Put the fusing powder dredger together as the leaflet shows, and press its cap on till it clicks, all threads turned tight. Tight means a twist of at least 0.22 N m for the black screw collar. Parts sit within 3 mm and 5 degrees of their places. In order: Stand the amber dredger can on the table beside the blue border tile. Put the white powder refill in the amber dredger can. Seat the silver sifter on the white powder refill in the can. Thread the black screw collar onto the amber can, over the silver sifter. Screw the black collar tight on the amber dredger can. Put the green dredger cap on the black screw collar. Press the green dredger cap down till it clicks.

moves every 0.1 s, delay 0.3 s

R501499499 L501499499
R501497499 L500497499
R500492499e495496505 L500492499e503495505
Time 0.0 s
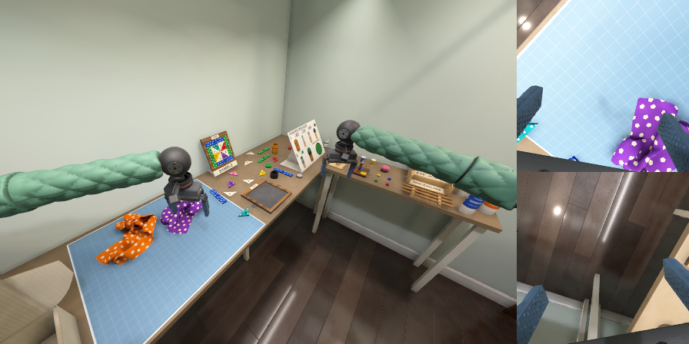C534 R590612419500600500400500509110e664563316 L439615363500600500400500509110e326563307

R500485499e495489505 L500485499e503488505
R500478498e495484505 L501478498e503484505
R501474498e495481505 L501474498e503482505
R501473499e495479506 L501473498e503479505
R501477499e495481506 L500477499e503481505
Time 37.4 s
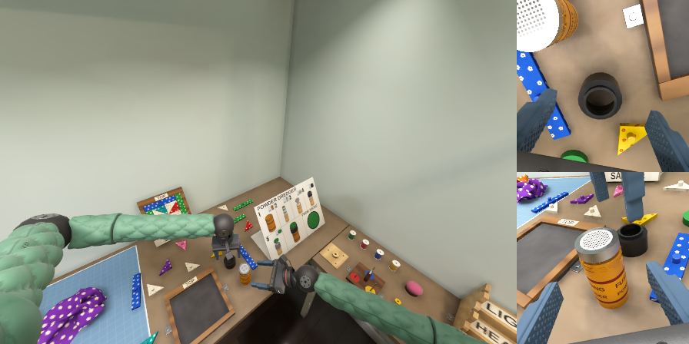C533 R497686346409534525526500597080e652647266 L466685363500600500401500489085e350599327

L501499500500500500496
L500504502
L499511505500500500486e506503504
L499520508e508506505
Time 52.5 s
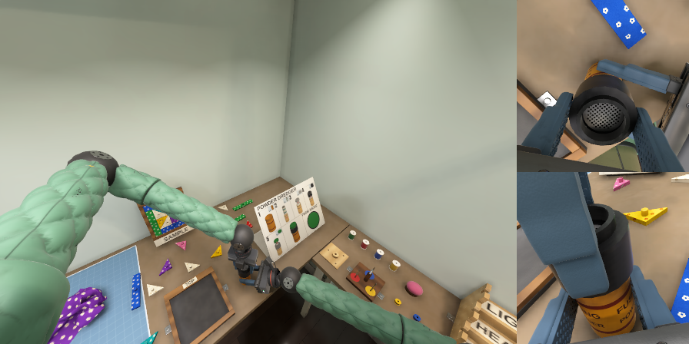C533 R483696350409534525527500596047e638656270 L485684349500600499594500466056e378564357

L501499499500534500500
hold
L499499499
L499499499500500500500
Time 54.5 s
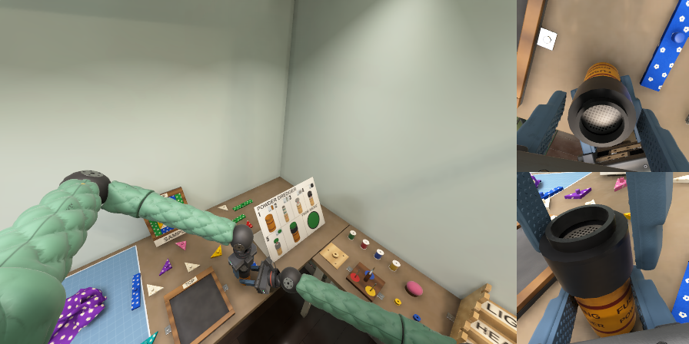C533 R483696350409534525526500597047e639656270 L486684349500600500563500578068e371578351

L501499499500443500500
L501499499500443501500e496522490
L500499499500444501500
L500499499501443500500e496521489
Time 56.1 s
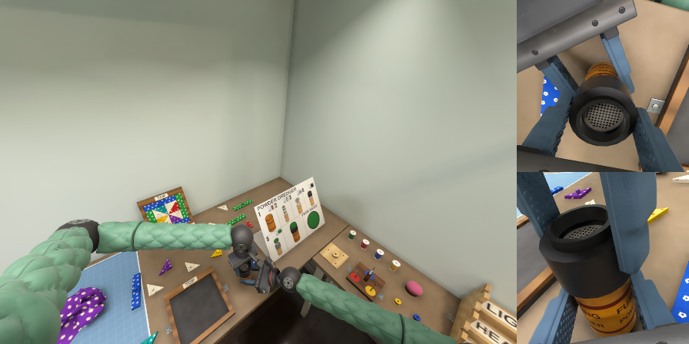C533 R483696350409534525526500597047e639656271 L486684349500600500421500439056e363611332

L501499499500523500500
L501499499500544500500e503484512
L501499499500555500500
L501499499500557500500e505477516
L500499499500558500500
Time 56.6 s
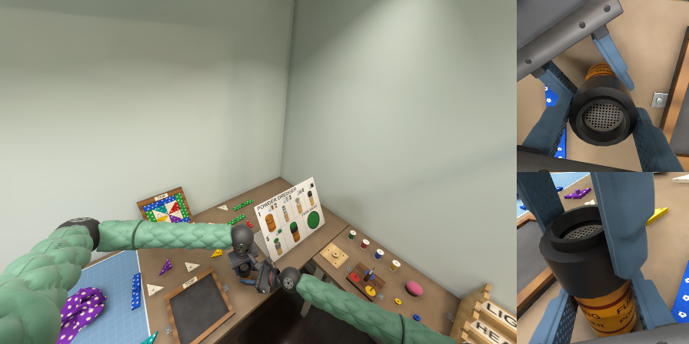C533 R483696350409534525526500596047e639656271 L486684349500600500413500450056e363609333

L500499499500558500500
L500499499500558500500e506479514
L501499499500558500500
L501499499500557500500e508479514
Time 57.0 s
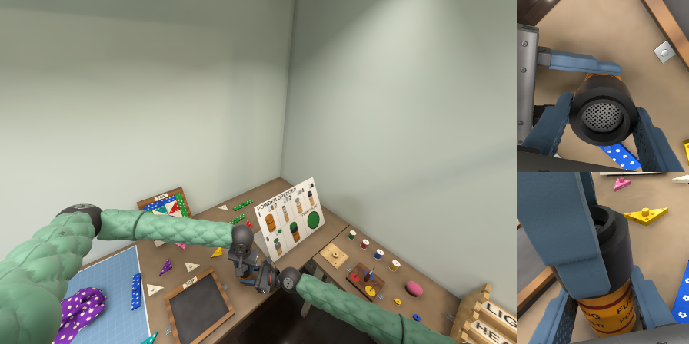C533 R483696350409534525526500596047e638656271 L485684349500600500407500537056e364600338

L500499499501557500500e508477514
L500499499501557499500
L500499499500556500500
L500499499500556500500e511478513
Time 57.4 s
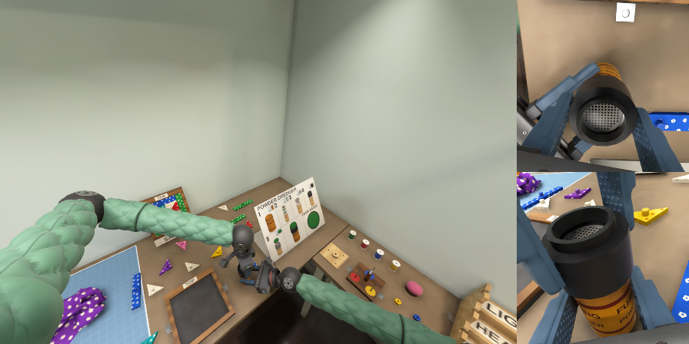C533 R483696350409534525526500596047e639656270 L486685349500600500466500594056e366592344

L500499500500558500500
L500499500501558500500
L500499499501557500500e513477513
L500499499501556500500
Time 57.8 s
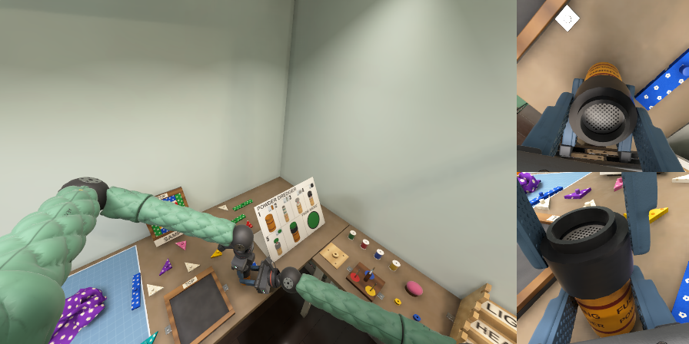C533 R483696350409534525526500596047e638656270 L486685349500600499546500589056e369582349

L501499500500556500500
L501499500500558500500e516477512
L501499499501558500500
L500499499501558499500e519473512
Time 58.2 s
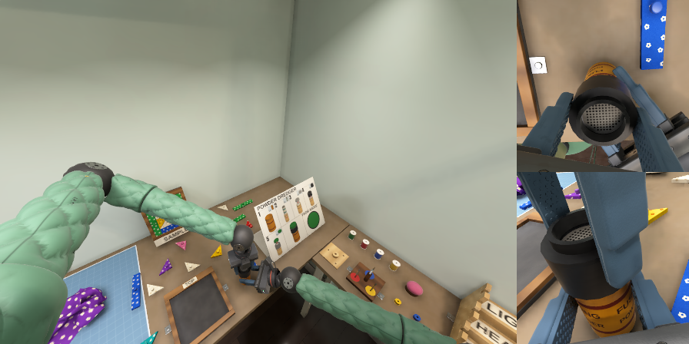C533 R483696350409534525526500596047e638656270 L485685349500600500596500527056e374572354

L500499499500557499500
L501499500500557500500
L501499500501553500513
L501499500501535500500
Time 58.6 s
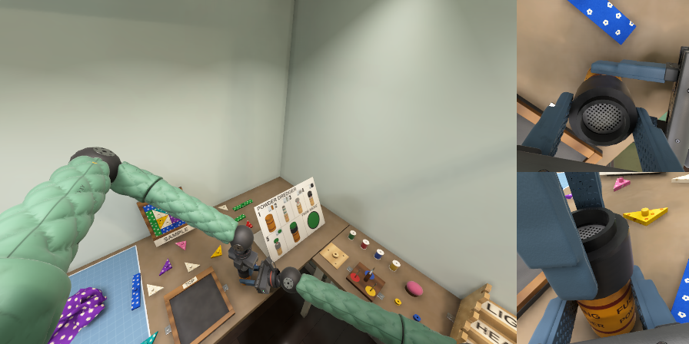C533 R483696350409534525526500596047e638656270 L485685349500600500584500446056e380562358

L500499499500513500500
hold
hold
hold
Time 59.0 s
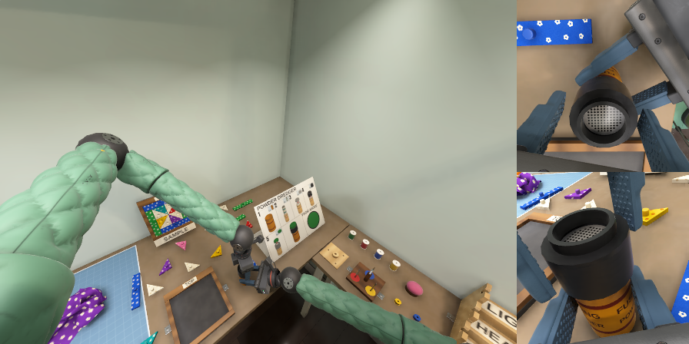C533 R483696350409534525526500597047e638656270 L485685349500600500538500408069e387552362

L500498499500477500500
L501499499500454500500
L499500499500444500500
L499499499501445500500e484525491
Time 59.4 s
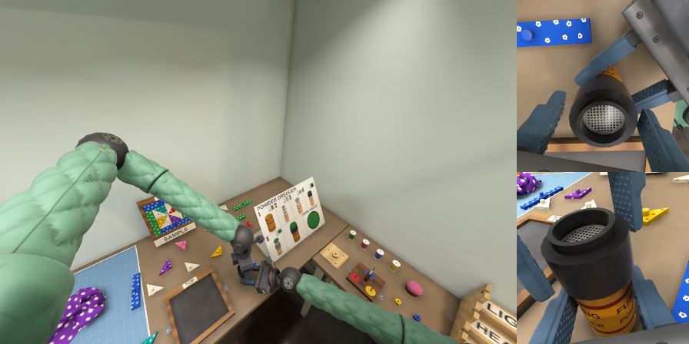C533 R483696349409534525526500597047e638656270 L485685349500600500540500408069e387552362

L500499499501444500500
L500499498500444500500
L500499499500444500500e487525490
L500499499500445500500
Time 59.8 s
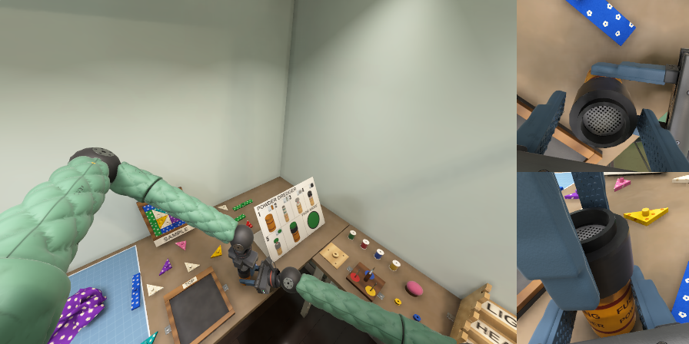C533 R483696349409534525526500597047e639656270 L486685349500600500594500465069e380562358

L501499499500443500500
L500500498500443500500e492524490
L500499499500445500500
L500499499500445500500
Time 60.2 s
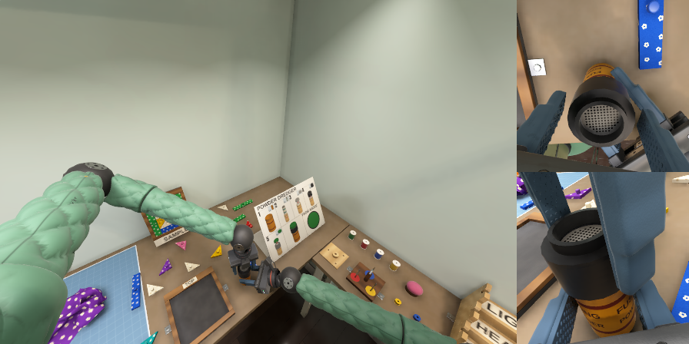C533 R483696350409534525526500597047e639656270 L486684349500600500594500534069e374572354

L500499499500444500500e493523489
L500499499500443500500
L501499499500443500500
L501500498500444500500e496522490
